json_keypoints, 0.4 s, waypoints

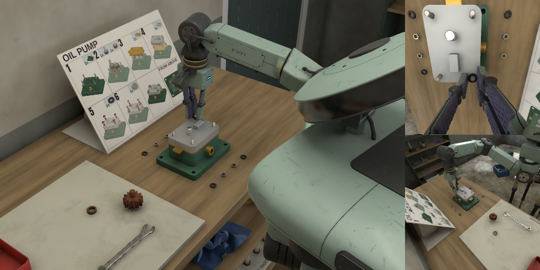R 726 -171 110, 0 0 -100, 98 22 0, 16. Base. Camera -154 598 848, 61 -55 -57, -67 -75 1
{"arm": {"points": [725.7, -170.5, 229.5, 708.3, -174.7, 109.5, 743.2, -167.0, 109.5]}, "base": [0.0, 0.0, 0.000]}

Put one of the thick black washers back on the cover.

{"arm": {"points": [725.4, -170.7, 224.2, 715.9, -173.0, 104.2, 735.4, -168.7, 104.2]}}
